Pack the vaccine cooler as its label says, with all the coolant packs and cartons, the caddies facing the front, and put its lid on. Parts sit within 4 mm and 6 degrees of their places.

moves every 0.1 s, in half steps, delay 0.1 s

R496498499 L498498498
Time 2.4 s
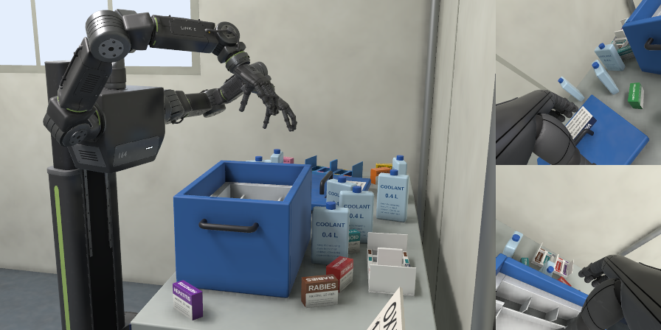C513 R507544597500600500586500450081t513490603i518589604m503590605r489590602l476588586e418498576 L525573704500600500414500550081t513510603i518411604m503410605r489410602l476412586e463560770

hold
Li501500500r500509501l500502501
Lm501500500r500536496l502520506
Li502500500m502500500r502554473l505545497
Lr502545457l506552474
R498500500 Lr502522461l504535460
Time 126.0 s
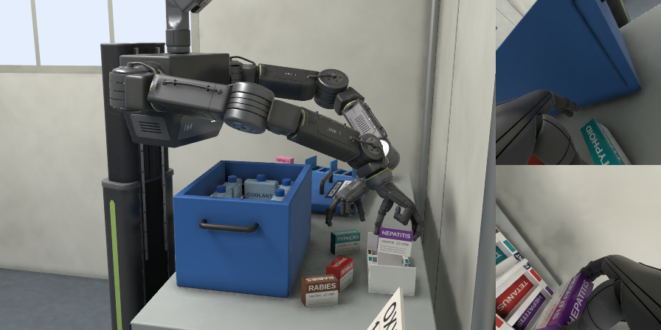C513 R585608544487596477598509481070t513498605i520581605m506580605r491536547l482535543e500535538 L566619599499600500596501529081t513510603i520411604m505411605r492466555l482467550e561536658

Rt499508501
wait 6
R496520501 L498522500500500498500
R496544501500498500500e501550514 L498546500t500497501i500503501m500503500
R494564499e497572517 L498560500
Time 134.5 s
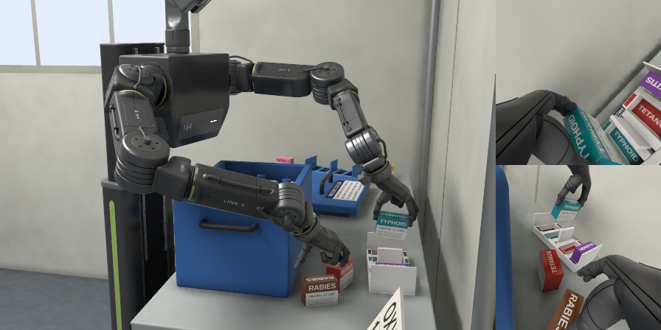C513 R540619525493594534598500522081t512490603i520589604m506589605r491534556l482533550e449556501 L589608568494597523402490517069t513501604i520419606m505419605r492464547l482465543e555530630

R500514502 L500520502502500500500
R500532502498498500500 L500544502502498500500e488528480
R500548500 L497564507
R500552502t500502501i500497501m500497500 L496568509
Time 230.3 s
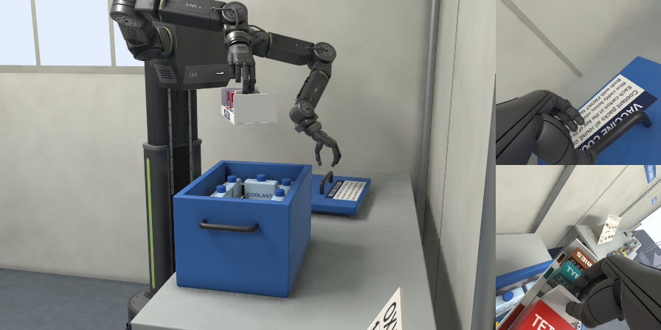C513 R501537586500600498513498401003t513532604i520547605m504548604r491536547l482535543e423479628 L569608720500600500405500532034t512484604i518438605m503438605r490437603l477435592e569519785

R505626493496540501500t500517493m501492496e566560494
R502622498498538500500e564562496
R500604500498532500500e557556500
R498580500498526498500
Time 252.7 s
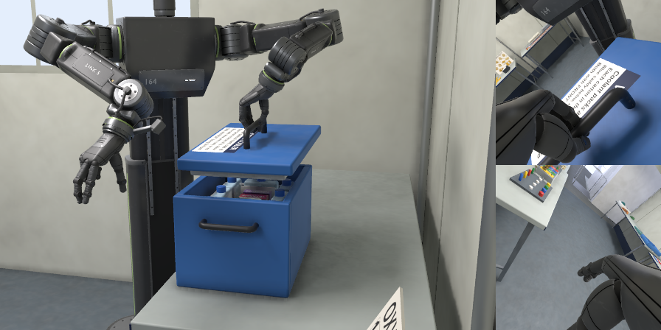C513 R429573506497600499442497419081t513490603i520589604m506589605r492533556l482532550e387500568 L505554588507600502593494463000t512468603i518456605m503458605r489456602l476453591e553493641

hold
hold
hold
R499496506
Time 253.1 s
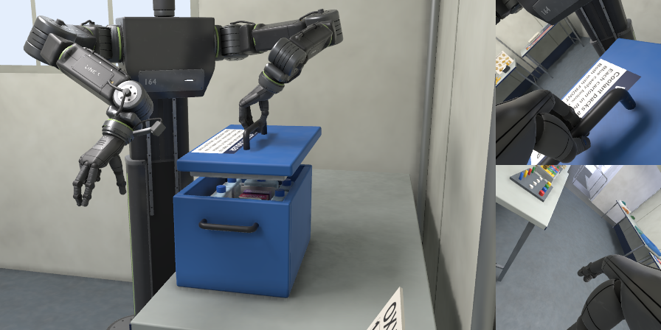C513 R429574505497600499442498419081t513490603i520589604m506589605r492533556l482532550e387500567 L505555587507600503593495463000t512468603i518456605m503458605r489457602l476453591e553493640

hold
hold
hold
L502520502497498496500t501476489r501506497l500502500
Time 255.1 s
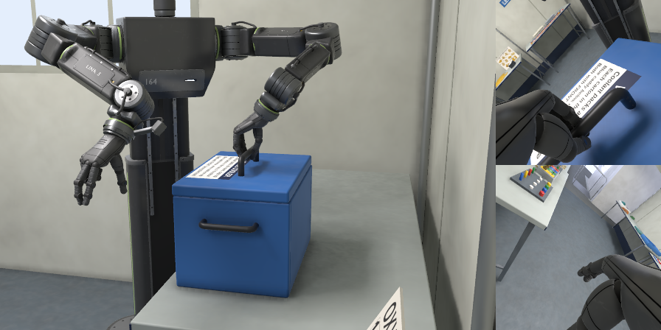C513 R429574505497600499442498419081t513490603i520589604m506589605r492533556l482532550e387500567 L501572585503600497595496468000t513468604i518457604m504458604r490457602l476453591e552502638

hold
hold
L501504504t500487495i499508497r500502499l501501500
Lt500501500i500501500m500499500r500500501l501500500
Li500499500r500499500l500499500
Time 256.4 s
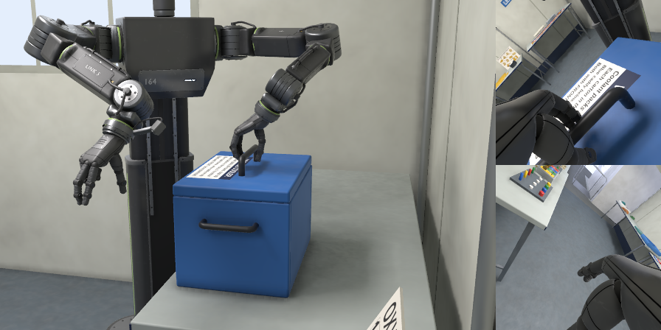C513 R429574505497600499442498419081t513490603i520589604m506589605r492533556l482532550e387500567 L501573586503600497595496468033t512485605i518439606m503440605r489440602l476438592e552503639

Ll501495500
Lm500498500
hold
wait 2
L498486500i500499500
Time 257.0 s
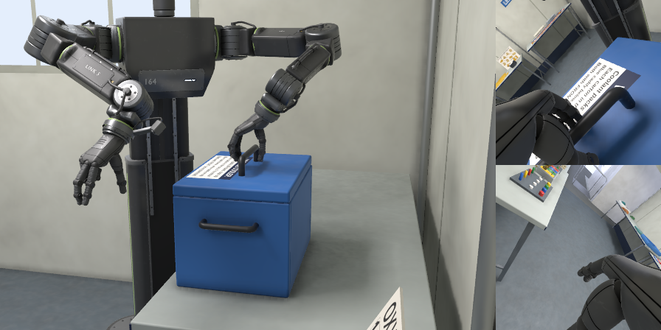C513 R429574505497600499442498419081t513490603i520589604m506589605r492533556l482532550e387500567 L501573586503600497595496468042t512488605i518434606m503433605r489433602l477431592e552503639

L496464501
L496434501t500504500i500494500m500495500r500495500l500495500e500468502
L495410505t500510500i500489500m500489500r500490500l500491499e504456509
L494394511t500515500i500485500m500484500r500486500l500488497e505450513
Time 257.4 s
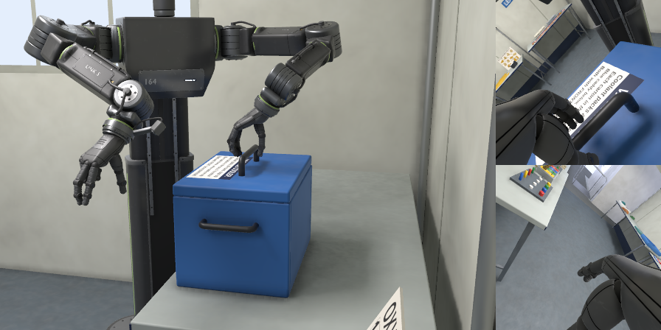C513 R429574505497600499442498419081t513490603i520589604m506589605r492533556l482532550e387500567 L501568585503600497595496468044t512489605i518433606m503433605r489432602l477430592e553500639

L492386522t500518499i500486500m500483500r500486500l500489495e508450523
L487386537t500514498i500490499m500487500r500486500l500492496e509448529
L480394555i500493498m500492500l500494497e513452538
L472412577l499495497e517458548
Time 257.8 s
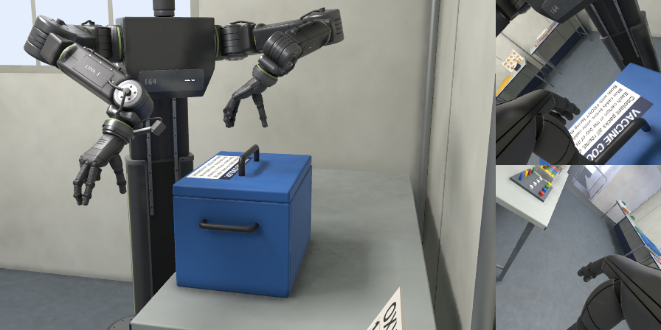C513 R429574505497600499442498419081t513490603i520589604m506589605r492533556l482532550e387500567 L499549588503600497595496468081t512508604i518415606m503414605r489415602l477418589e554491643

L467434594l499495497e521470555
L463460605e523484557
L461486609e522496555
L465512594e518504541
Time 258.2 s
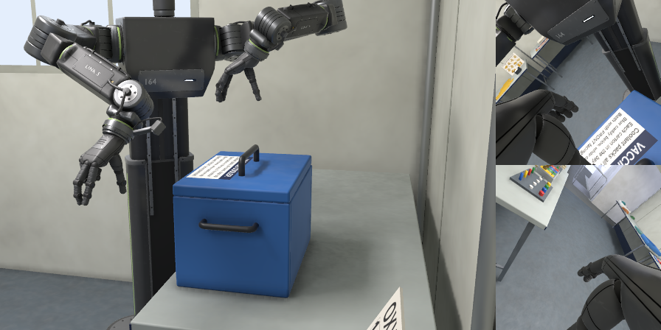C513 R429574505497600499442498419081t513490603i520589604m506589605r492533556l482532550e387500567 L494536603503600496595496468081t512511603i518411604m503410605r489410602l477415587e558485653

L476534566
L486536535
L493524516
hold
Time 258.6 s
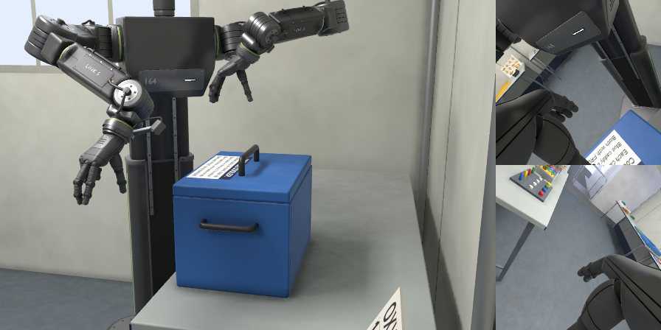C513 R429574506497600499442498419081t513490603i520589604m506589605r492533556l482532550e388500567 L489539615503600497595496468081t512511603i518411604m503410605r489410602l477415587e560486659

hold
hold
hold
hold
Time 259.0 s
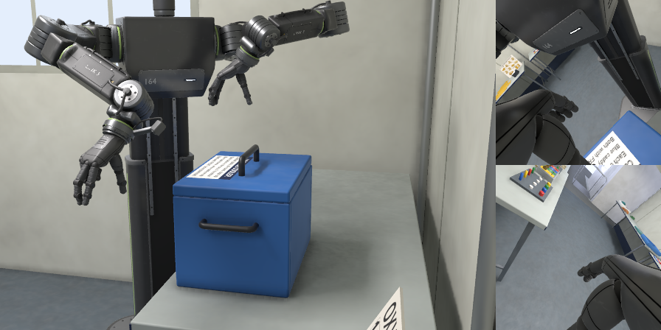C513 R429574505497600499442498419081t513490603i520589604m506589605r492533556l482532550e387500567 L489541616503600497595496468081t512511603i518411604m503410605r489410602l477415587e560487659

hold
hold
hold
hold
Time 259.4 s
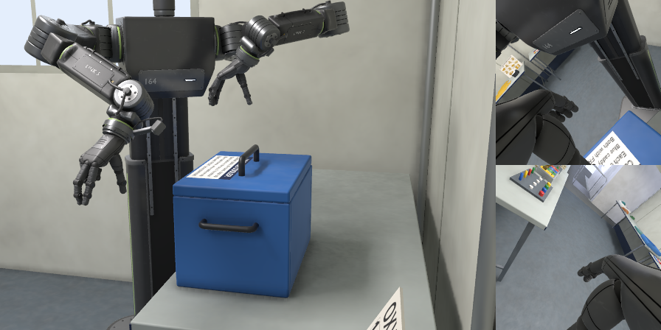C513 R429574505497600499442498419081t513490603i520589604m506589605r492533556l482532550e387500567 L489541616503600497595496468081t512511603i518411604m503410605r489410602l477415587e560487659

hold
hold
hold
hold
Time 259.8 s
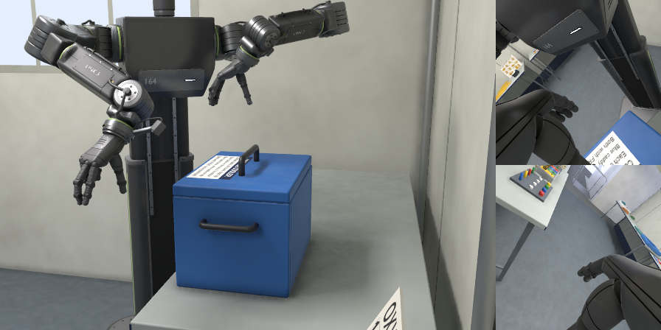C513 R429574505497600499442498419081t513490603i520589604m506589605r492533556l482532550e387500567 L489541616503600497595496468081t512511603i518411604m503410605r489410602l477415587e560487659

done
